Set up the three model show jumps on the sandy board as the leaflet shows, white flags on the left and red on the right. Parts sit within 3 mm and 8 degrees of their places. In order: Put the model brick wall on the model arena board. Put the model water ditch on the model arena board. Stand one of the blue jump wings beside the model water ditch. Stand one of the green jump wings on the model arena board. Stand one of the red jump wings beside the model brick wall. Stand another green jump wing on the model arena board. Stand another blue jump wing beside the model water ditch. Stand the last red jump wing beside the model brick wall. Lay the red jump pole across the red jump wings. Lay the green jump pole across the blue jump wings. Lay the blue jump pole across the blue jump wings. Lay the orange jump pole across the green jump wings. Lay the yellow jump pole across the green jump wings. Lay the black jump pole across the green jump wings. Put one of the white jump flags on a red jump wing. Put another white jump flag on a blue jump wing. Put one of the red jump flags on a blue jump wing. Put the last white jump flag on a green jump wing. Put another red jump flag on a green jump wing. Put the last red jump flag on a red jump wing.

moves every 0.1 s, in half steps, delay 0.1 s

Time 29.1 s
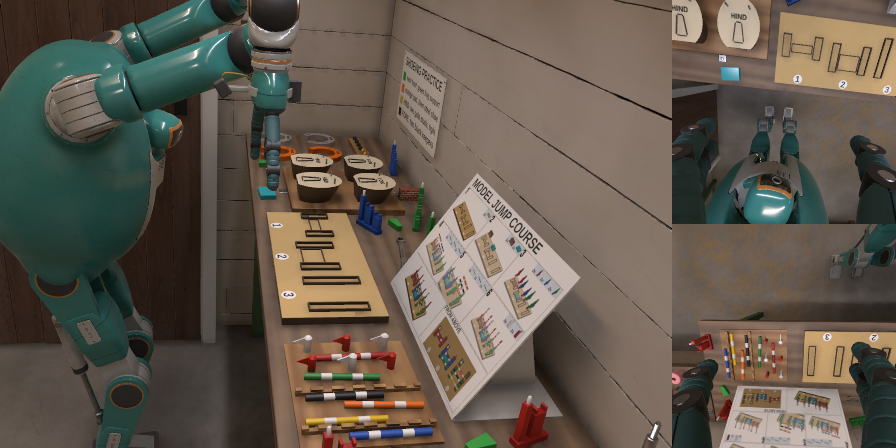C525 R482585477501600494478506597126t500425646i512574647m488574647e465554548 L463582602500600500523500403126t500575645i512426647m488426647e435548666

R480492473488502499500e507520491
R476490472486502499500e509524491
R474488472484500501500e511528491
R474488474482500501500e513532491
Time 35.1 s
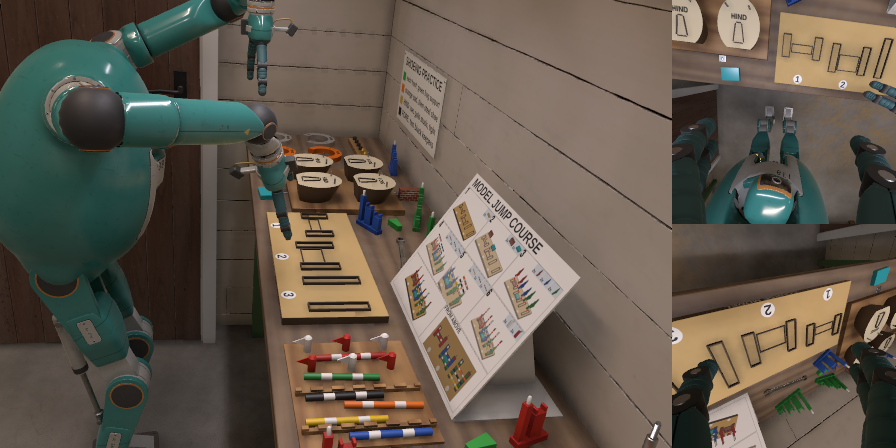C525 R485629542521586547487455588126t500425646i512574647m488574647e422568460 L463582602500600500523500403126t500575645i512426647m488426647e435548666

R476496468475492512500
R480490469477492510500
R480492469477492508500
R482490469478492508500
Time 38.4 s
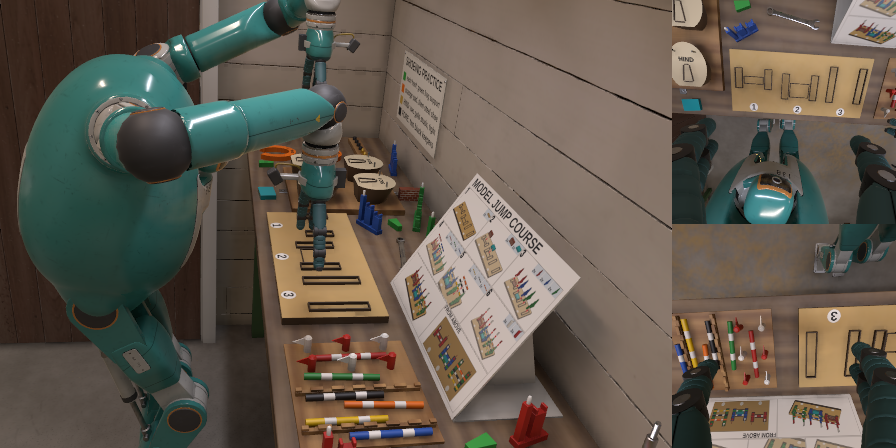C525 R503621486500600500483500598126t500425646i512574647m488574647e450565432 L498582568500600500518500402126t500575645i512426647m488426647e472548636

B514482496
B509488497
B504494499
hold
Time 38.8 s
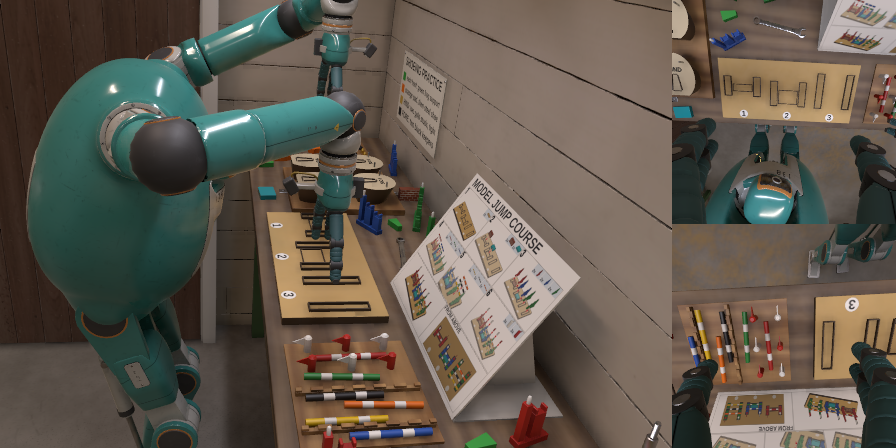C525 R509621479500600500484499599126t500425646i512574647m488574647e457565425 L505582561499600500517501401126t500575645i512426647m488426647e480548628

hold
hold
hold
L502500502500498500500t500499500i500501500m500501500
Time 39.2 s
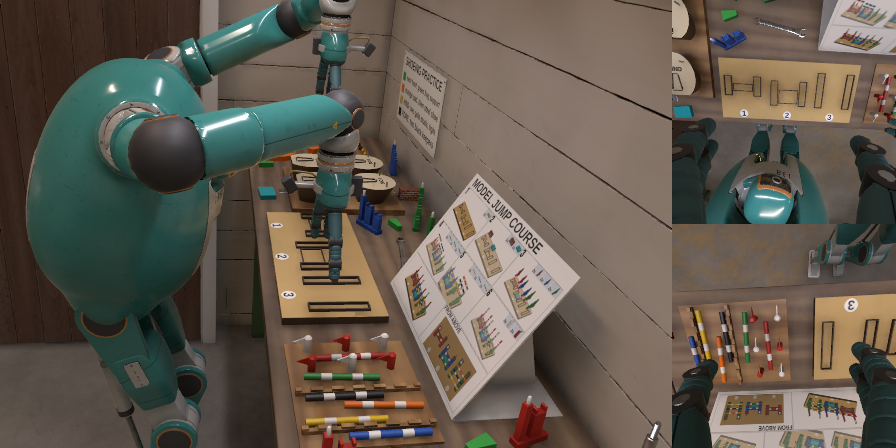C525 R508621479500600500484500599126t500425646i512574647m488574647e457565424 L505581562500600500517500401126t500575645i512426647m488426647e481548627

L507498519500492498500t500491500i500509500m500509500e490488517
L512498543500484498500t500488500i500512500m500512500e479476537
L520510570499470496500t500489500i500511500m500511500e468472559
L528528589499458494500t500491500i500511500m500511500e468490575
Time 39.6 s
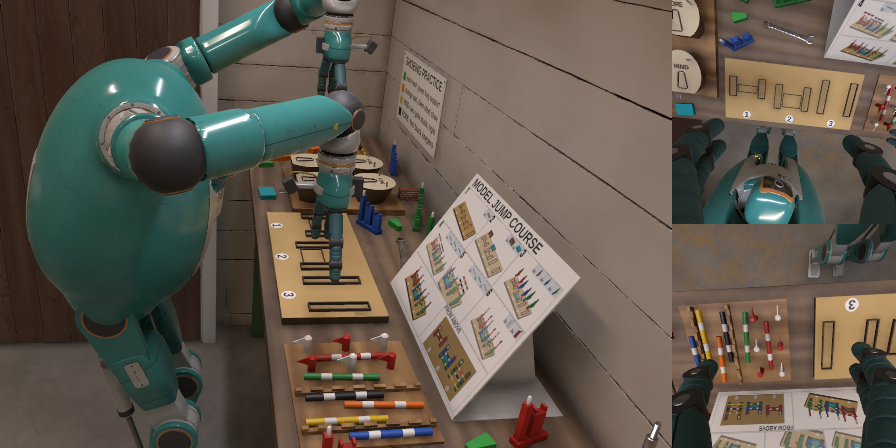C525 R508621479500600500484500599126t500425646i512574647m488574647e457565424 L507582568501600500526500403113t500566646i512436647m488436647e478546632

L531536595499450494500t500493500i500511500m500511500
L531542597499446494500t500494500i500511500m500511500
L531540595499442492500t500494500i500511500m500511500
L531538593497440490500t500494500i500511500m500511500
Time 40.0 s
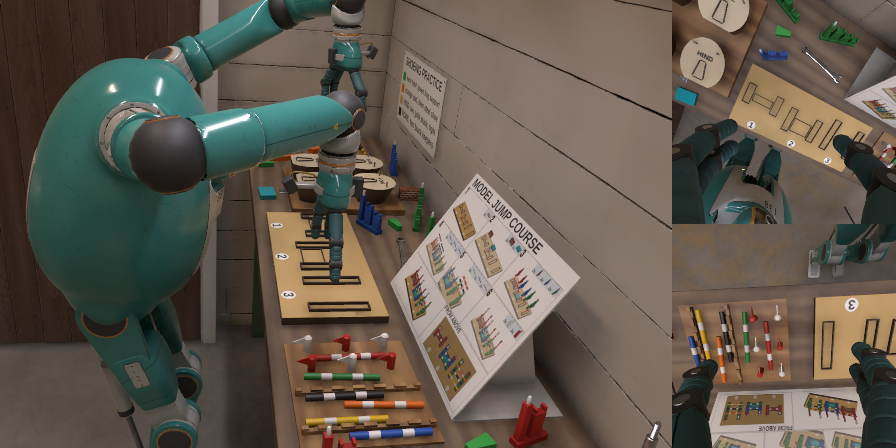C525 R508621479500600500484500599126t500425646i512574647m488574647e457565424 L514590589506600501561497421092t500557646i512448647m488448647e472546648

L533538590495438491500t500493500i500511500m500511500
L532538588495436491500t500492500i500511500m500511500
L534536588495434491500t500491500i500512500m500512500
L536534586492434489500t500491500i500512500m500512500
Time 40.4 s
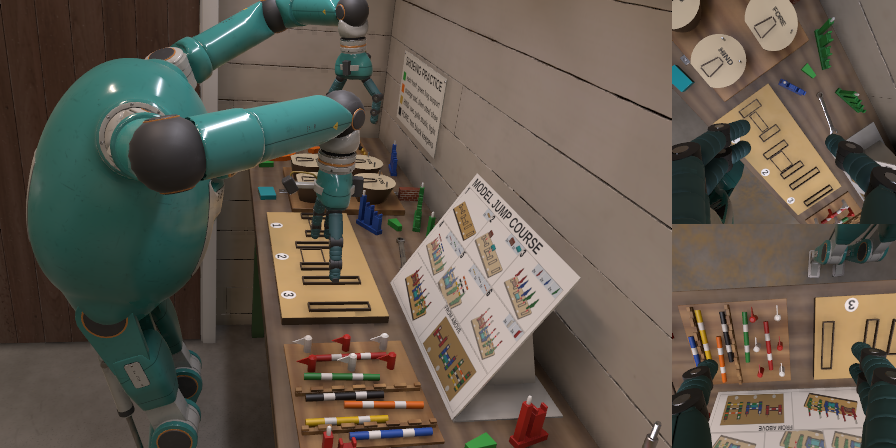C525 R508621479500600500484500599126t500425646i512574647m488574647e457565424 L521598609512599502591490459071t500549646i512461647m488461647e465551662

L542534583490434489500t500491500i500512500m500512500
L547532580490434489500t500491500i500506500m500506500
L553532578488434489500t500489500i500505500m500505500
L557530575486434488500t500488500
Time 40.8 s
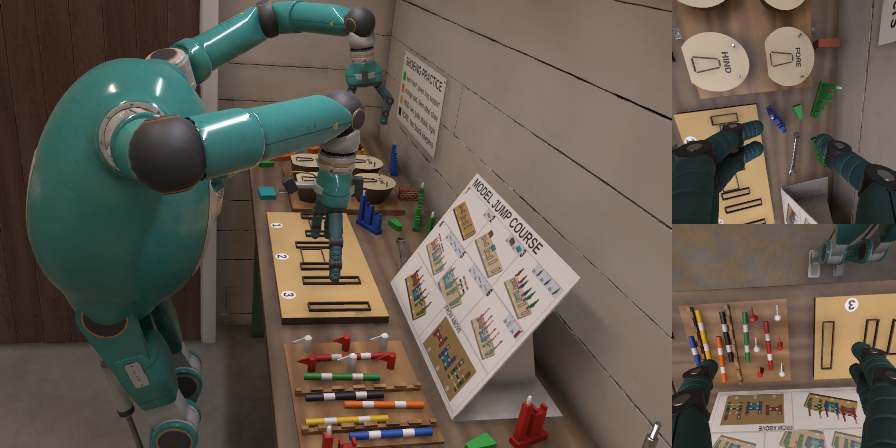C525 R508621479500600500484500599126t500425646i512574647m488574647e457565424 L531606628519598503598481509049t500538646i512472647m488472647e460556670

L560528572486434488500t500497499i500504499m500504499
L566524570486434488500t500490497i500509498m500509498
L572524567484436488500t500496499i500502499m500502499
L573526565484436488500t500490498i500505499m500505499
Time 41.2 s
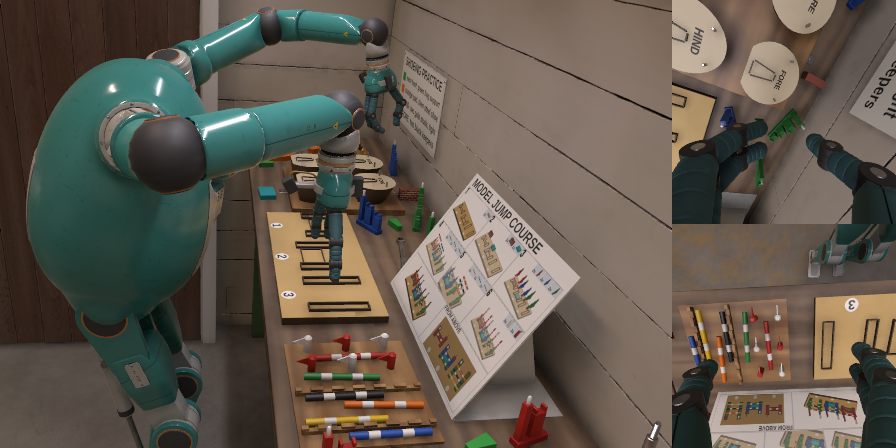C525 R508621479500600500484500599126t500425646i512574647m488574647e457565424 L545612644526597504578477558033t500528645i512478646m488478646e461561672

L571536561482438488500t500500501i500495501m500495501
L568546557482440486500
L560564552482442488500
L550580542480444489500
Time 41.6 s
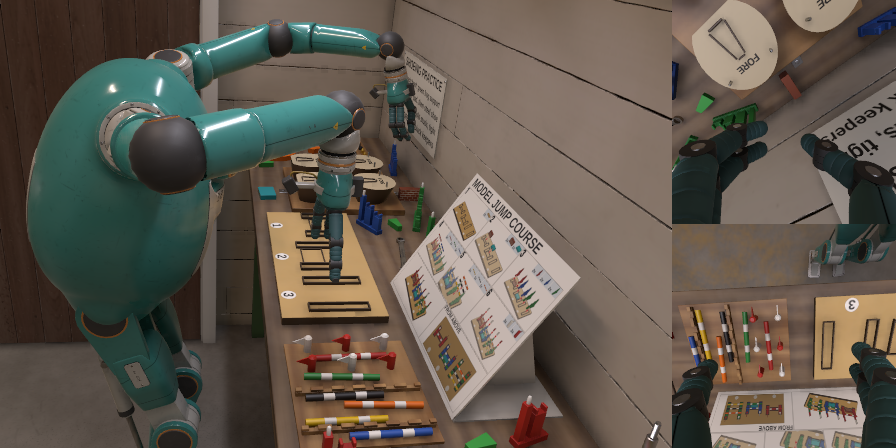C525 R508621479500600500484500599126t500425646i512574647m488574647e457565424 L560621658532595505541481589033t500526645i512475646m488475646e467567668

L536594529480446489500
L525600521482450488500
L516598514485456490500t500501500
L509586507487464492500
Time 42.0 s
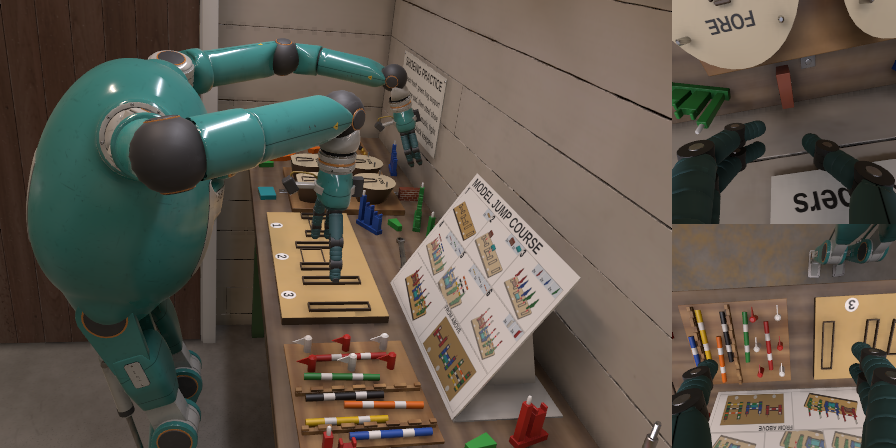C525 R508621479500600500484500599126t500425646i512574647m488574647e457565424 L567642664538593506501493600035t500526645i512474647m488474647e471579666

L504566501491476493500
L502544500494486497500e502516500
L500522500e502504498
L500506500
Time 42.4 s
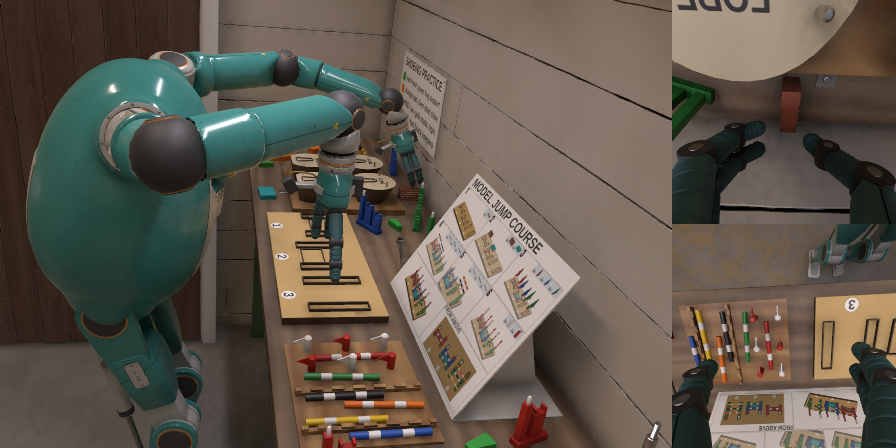C525 R508621479500600500484500599126t500425646i512574647m488574647e457565424 L568655665540592506485500599036t500527645i512474647m488474647e472586666

hold
L498502500500500500500
hold
hold
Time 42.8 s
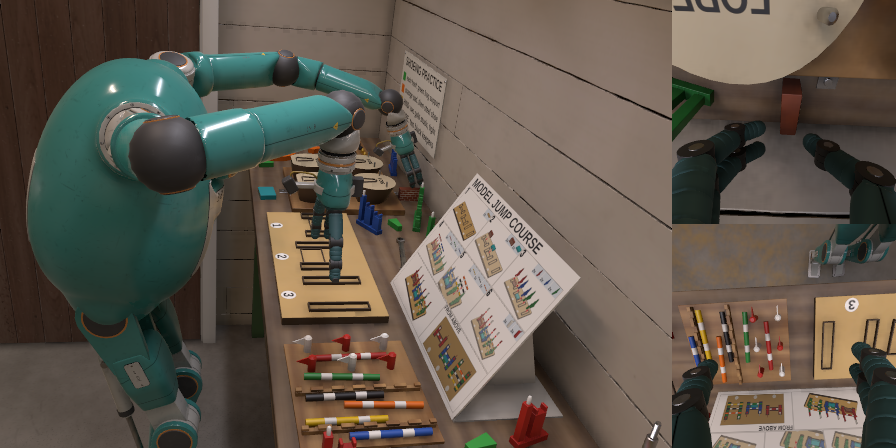C525 R508621479500600500484500599126t500425646i512574647m488574647e457565424 L568655665540591506485500599036t500527645i512474647m488474647e472586666

L494522503
L491546507500502500500
L493552505
L498538502
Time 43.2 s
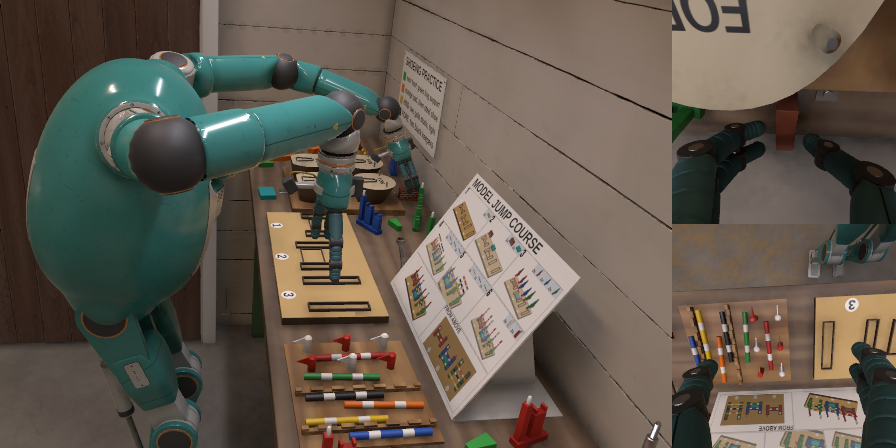C525 R508621479500600500484500599126t500425646i512574647m488574647e457565424 L567662666540591506485500599036t500527645i512474647m488474647e471588667

L500522500
hold
hold
hold
Lt500496500i500504500m500504500
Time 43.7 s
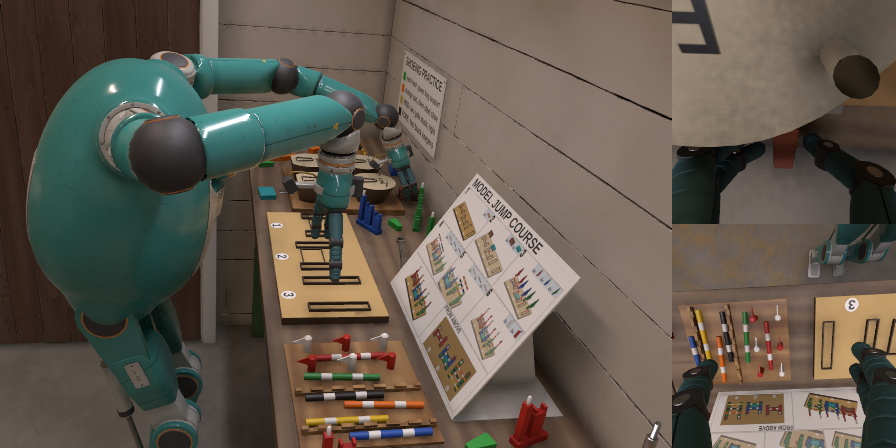C525 R508621479500600500484500599126t500425646i512574647m488574647e457565424 L567665666540591506486500599036t500527645i512474647m488474647e472591666

Li500505500m500505500
Lt500496500i500505500m500505500
Lt500496500i500505500m500505500
Lt500496500i500505500m500505500
Lt500496500i500505500m500505500
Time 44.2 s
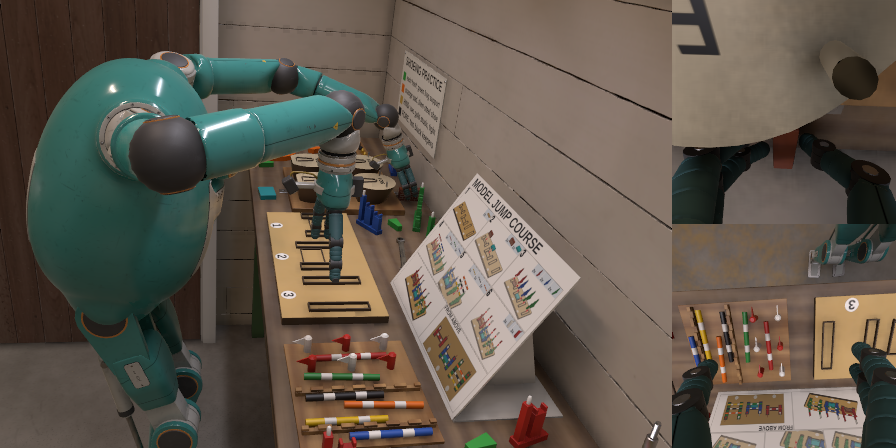C525 R508621479500600500484500599126t500425646i512574647m488574647e457565424 L567666666540591506486500599027t500523645i512479647m488479647e472591666

Lt500496500i500505500m500505500
Lt500496500i500505500m500505500
Lt500498500i500505500m500505500
Lt500498499i500502499m500502499
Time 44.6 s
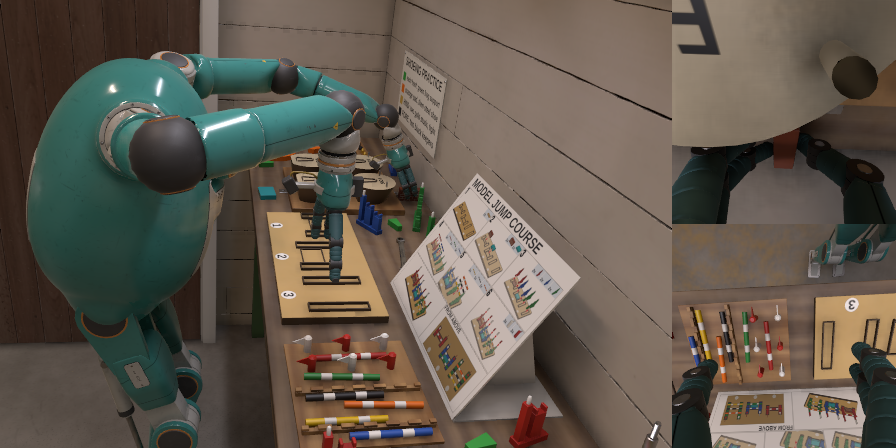C525 R508621479500600500484500599126t500425646i512574647m488574647e457565424 L567665666540591506486500599017t500519646i512484647m488484647e472591666

Lt500493497i500505497m500505497
Lt500487495i500508496m500508496
L500496500t500487495i500509497m500509497
L500472500
L500442498500502500500i500509497m500509497
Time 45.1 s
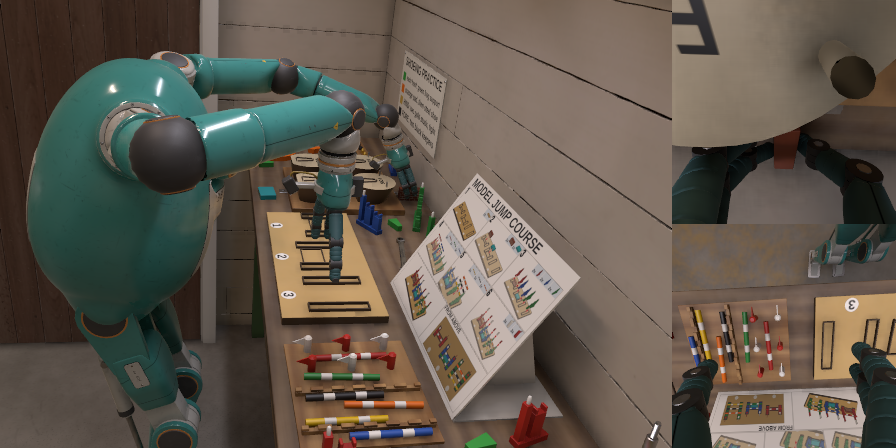C525 R508621479500600500484500599126t500425646i512574647m488574647e457565424 L567665666540591506486500599015t500518645i512485646m488485646e472591666

L493412493500512502500
L482398484503524508500
L465402464503534510500
L446422443503540510500
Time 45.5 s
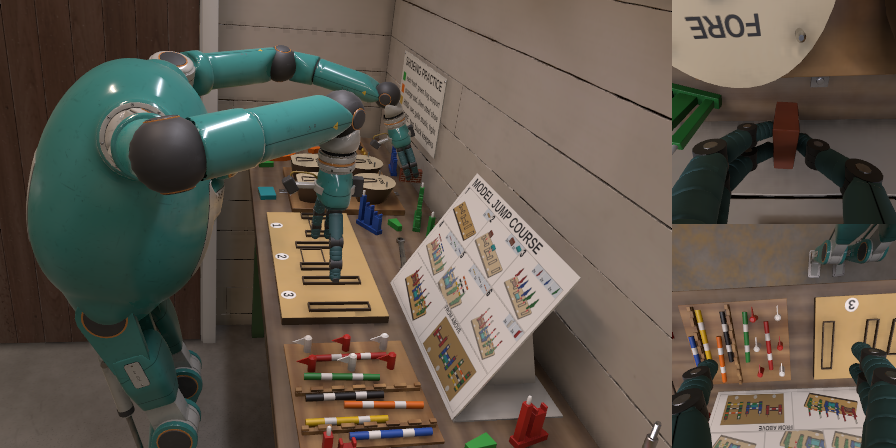C525 R508621479500600500484500599126t500425646i512574647m488574647e457565424 L565648664538592503495499600015t500517645i512485646m488485646e469582669

L430450429503546510500
L422476420501548508500
L420492418499550508500
L420500418499552506500e472486520
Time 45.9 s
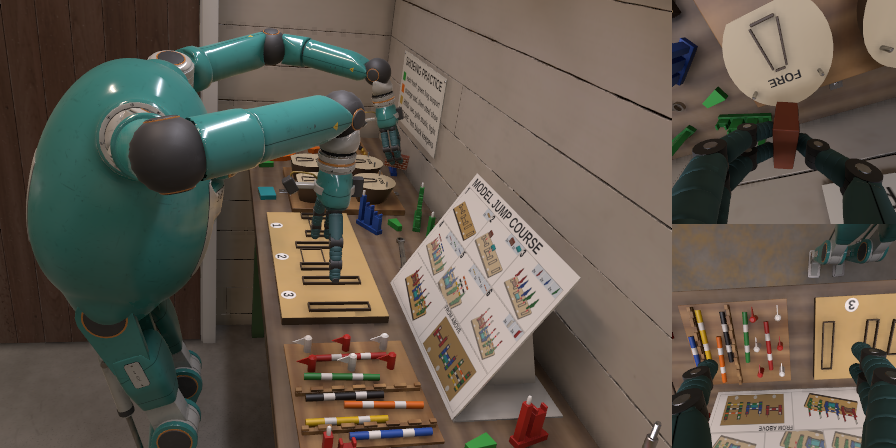C525 R508621479500600500484500599126t500425646i512574647m488574647e457565424 L551636649532595493528497596015t500517645i512485646m488485646e461574675

L420502416499552504500
L420502416497554505500
L420500418496554503500
L420502420494552501500
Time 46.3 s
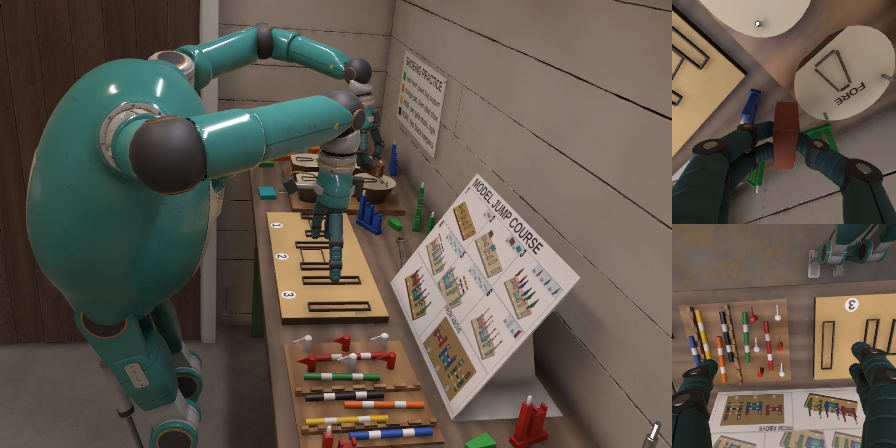C525 R508621479500600500484500599126t500425646i512574647m488574647e457565424 L533635630523595481563500577015t500517645i512485646m488485646e456572679

L420504418494550499500
L420506418492548499500
L422520420492546497500
L427540423491544495500e508516497
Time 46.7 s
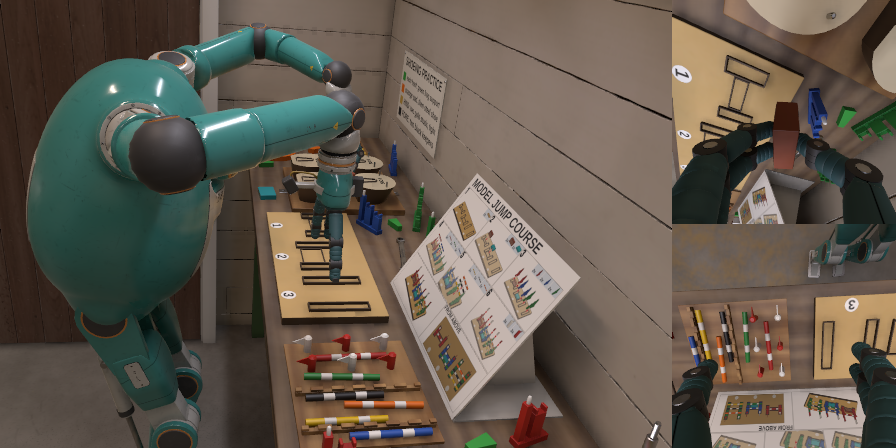C525 R508621479500600500484500599126t500425646i512574647m488574647e457565424 L515636612515594470588502548015t500517645i512485646m488485646e453573681

L444562443492536497500
L465574464494528497500
L483568482495518497500
L495546495498510498500
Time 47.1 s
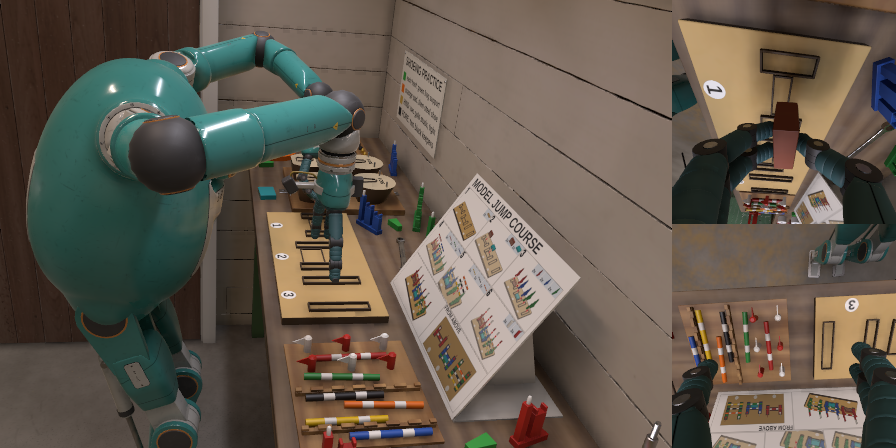C525 R508621479500600500484500599126t500425646i512574647m488574647e457565424 L503649599508592462598500521015t500517645i512485646m488485646e455579681

L500524498
L500508500
hold
hold
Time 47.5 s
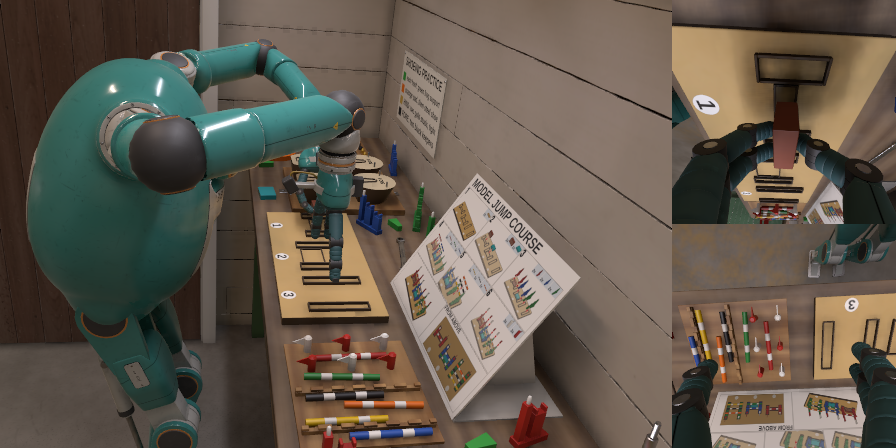C525 R508621479500600500484500599126t500425646i512574647m488574647e457565424 L502655598507592460599500517015t500517645i512485646m488485646e456583680

hold
L501500504499500504500
L499500506497502508500
hold
L500502502
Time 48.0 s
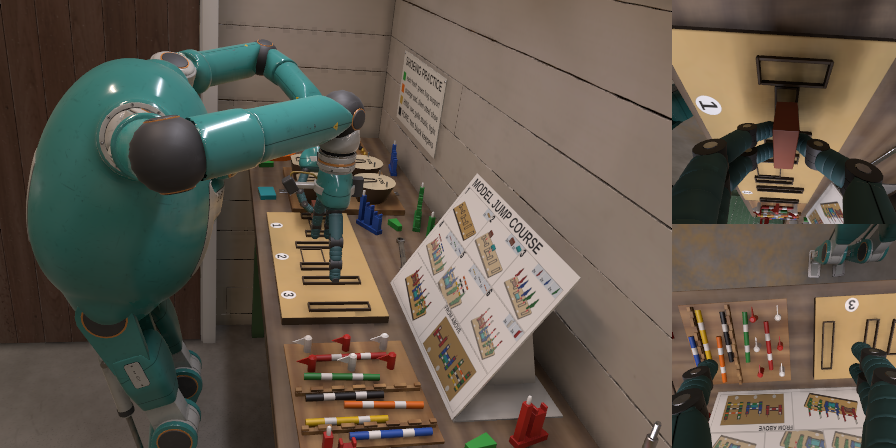C525 R508621479500600500484500599126t500425646i512574647m488574647e457565424 L502655598504591459599503516015t500517645i512485646m488485646e456583680

L500506500
L500510500
L500510500
L500510500
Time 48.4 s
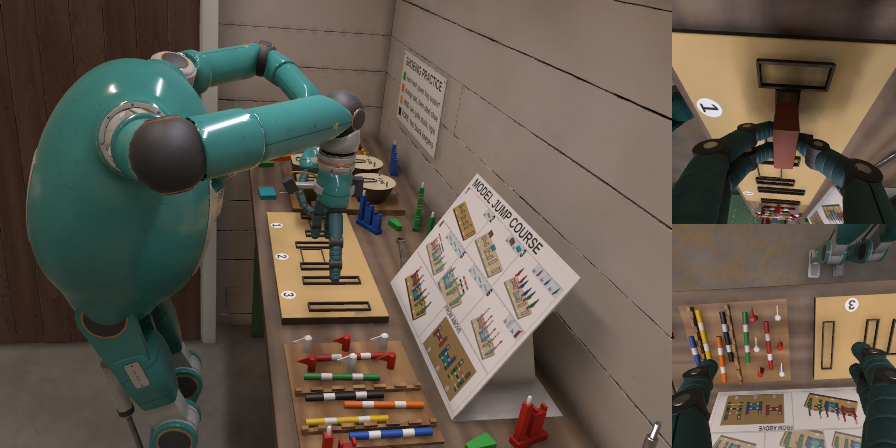C525 R508621479500600500484500599126t500425646i512574647m488574647e457565424 L502656599503591459599504516015t500517645i512485646m488485646e456584680

L500510500
L500510500
L500510498
L500510498
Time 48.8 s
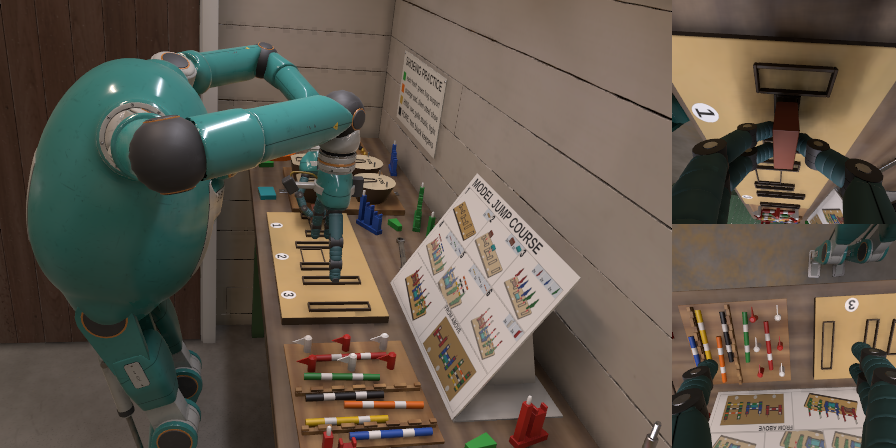C525 R508621479500600500484500599126t500425646i512574647m488574647e457565424 L502659599503591459599504516015t500517645i512485646m488485646e457585680

L500510500
L500508500
L500506500
L500504500
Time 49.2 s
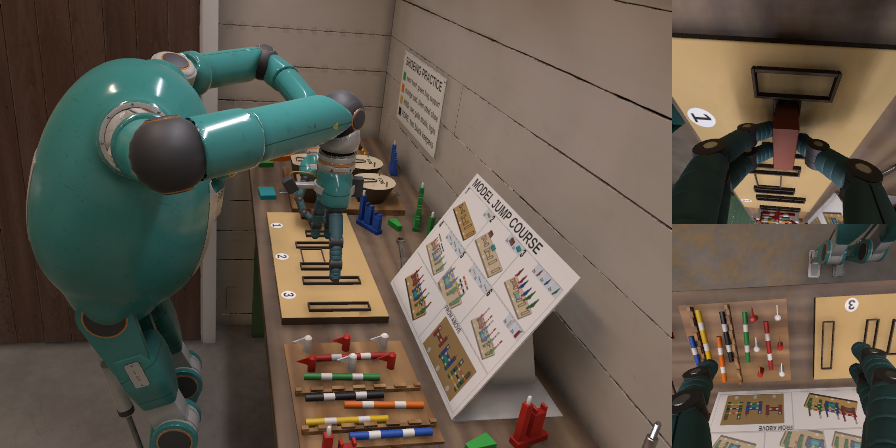C525 R508621479500600500484500599126t500425646i512574647m488574647e457565424 L502661599503591459599504516015t500517645i512485646m488485646e457586680

hold
hold
L500500500
hold
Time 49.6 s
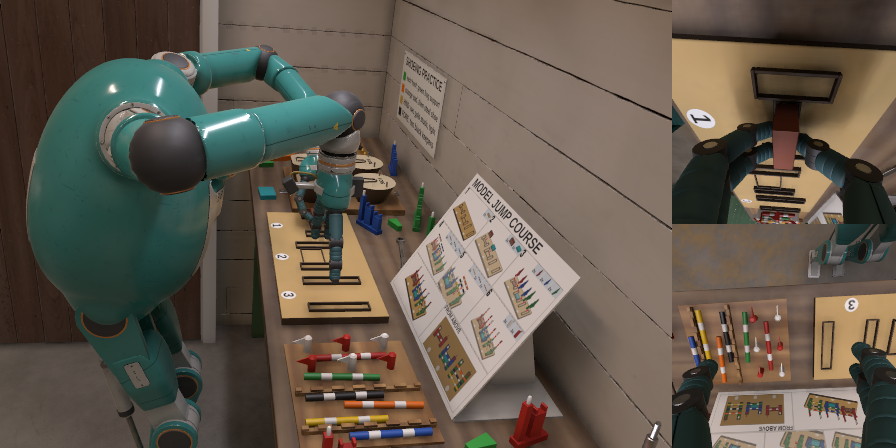C525 R508621479500600500484500599126t500425646i512574647m488574647e457565424 L502661599503591459599504516015t500517645i512485646m488485646e457586680

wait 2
L500500500t500493498i500506498m500506498
L500502500t500499500i500501500m500501500
L500504500t500501500i500499500m500499500
Lt500502500i500497500m500497500
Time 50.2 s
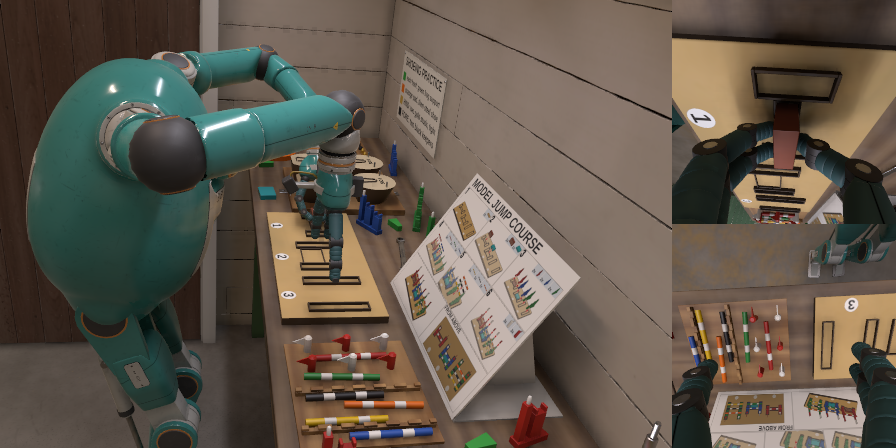C525 R508621479500600500484500599126t500425646i512574647m488574647e457565424 L502661599503591459599504516016t500518645i512485646m488485646e457586680

Lt500503500i500496500m500496500
Lt500506500i500492500m500492500
Lt500515500i500485500m500485500
Lt500517500i500482500m500482500
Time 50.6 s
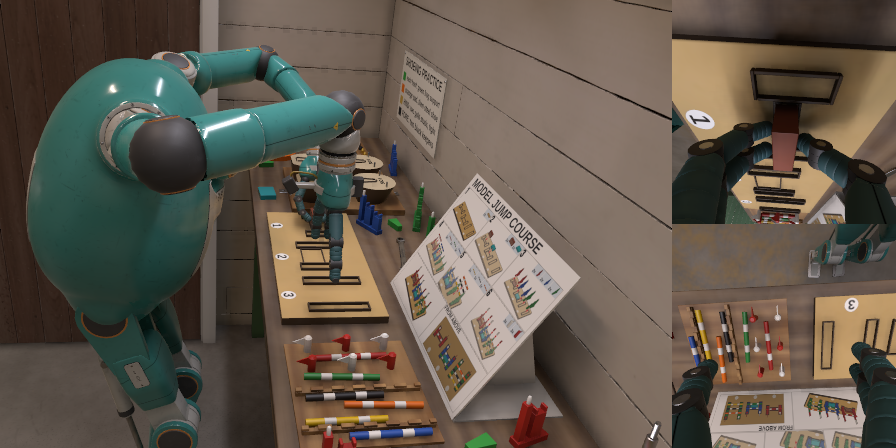C525 R508621479500600500484500599126t500425646i512574647m488574647e457565424 L502661599503591459599504516024t500521645i512481647m488481647e457586680

hold
hold
hold
hold
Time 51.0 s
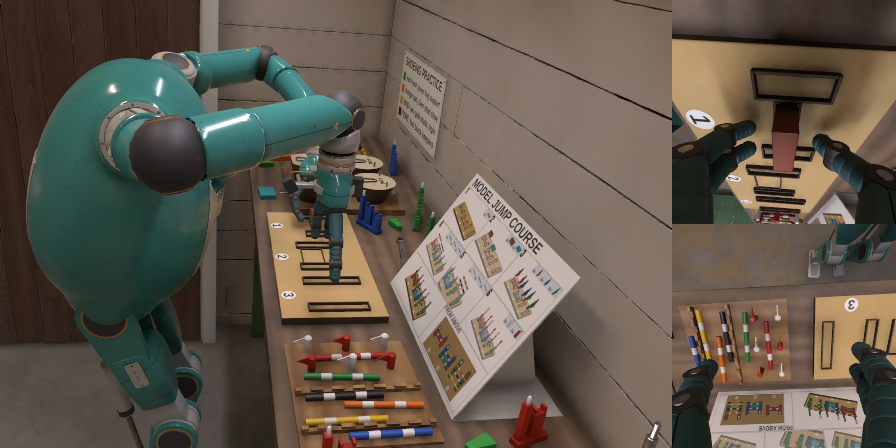C525 R508621479500600500484500599126t500425646i512574647m488574647e457565424 L502661599503591459599504516056t500537645i512464647m488464647e457586680

hold
L500502500
hold
L500502500
L500494500
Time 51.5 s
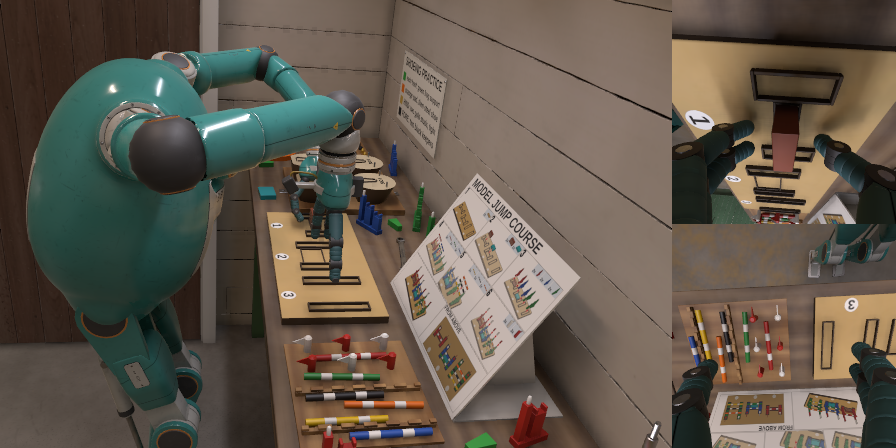C525 R508621479500600500484500599126t500425646i512574647m488574647e457565424 L502661599503591459599504516058t500538645i512463647m488463647e457586680

L498472500
L493448509502500500500
L482432529506500501500
L465436551510498503500
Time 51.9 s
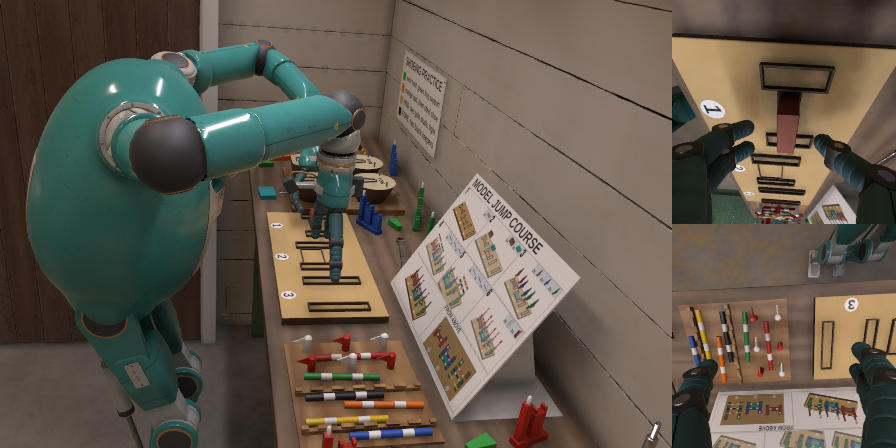C525 R508621479500600500484500599126t500425646i512574647m488574647e457565424 L500654600503592460599504516058t500538645i512463647m488463647e456583681

L450458574514498502500
L440482589519498504500
L436494596521496503500
L436498596523496503500
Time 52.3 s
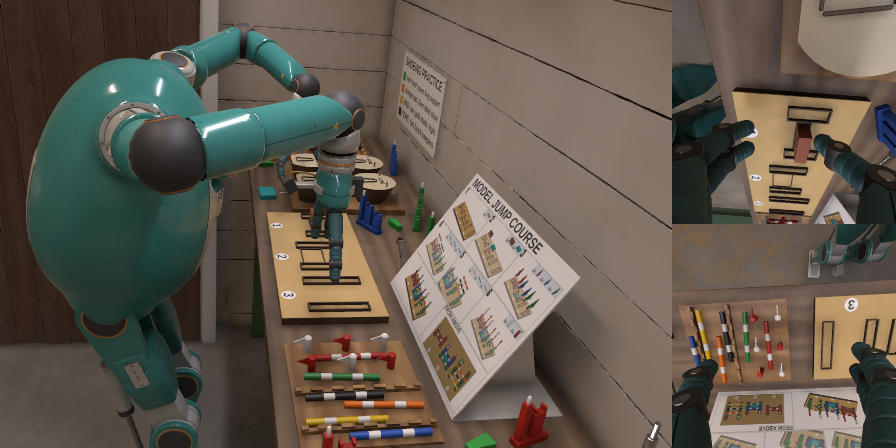C525 R508621479500600500484500599126t500425646i512574647m488574647e457565424 L489645617502596471598503519058t500538645i512463647m488463647e441574688

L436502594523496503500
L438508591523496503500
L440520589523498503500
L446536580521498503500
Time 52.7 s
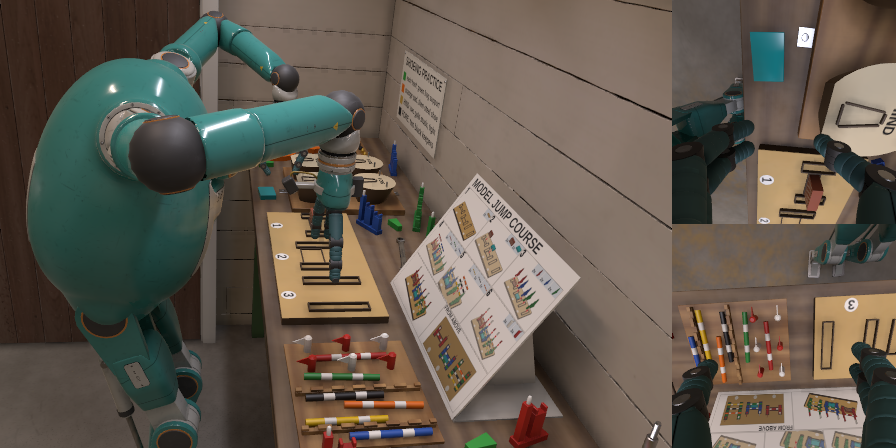C525 R508621479500600500484500599126t500425646i512574647m488574647e457565424 L475647638502599488598501522058t500538645i512463647m488463647e421569692

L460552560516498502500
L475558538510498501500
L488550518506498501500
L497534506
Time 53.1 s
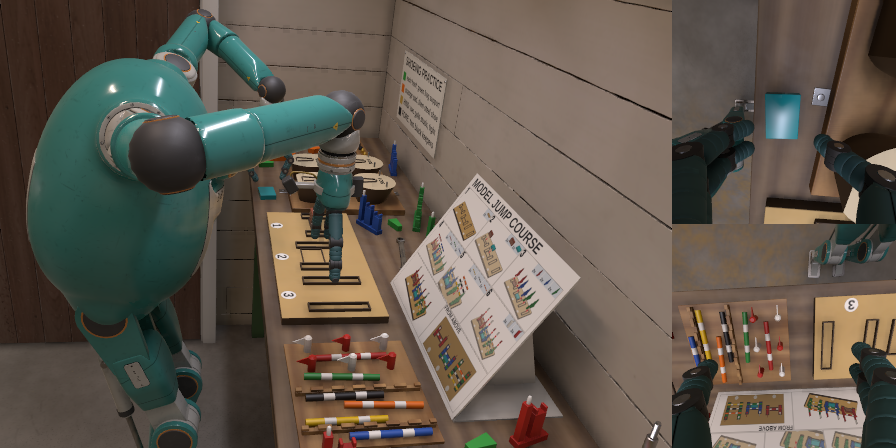C525 R508621479500600500484500599126t500425646i512574647m488574647e457565424 L467658651500600498597500523058t500538645i512463647m488463647e412568693

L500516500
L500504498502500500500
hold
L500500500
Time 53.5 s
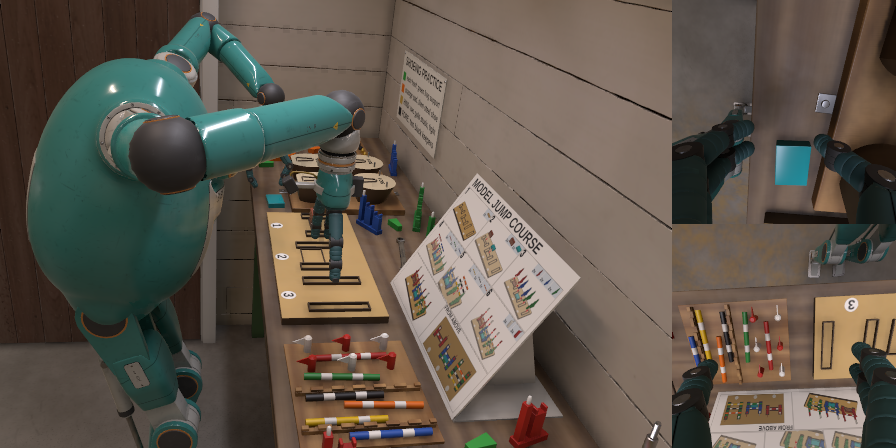C525 R508621479500600500484500599126t500425646i512574647m488574647e457565424 L466661651500600500597500524058t500538645i512463647m488463647e414570693

L502500500t500503500i500497500m500497500
L500500486t500511500i500489500m500489500
L498502468t500519500i500481500m500481500e526502498
L498504454t500516500m500484500
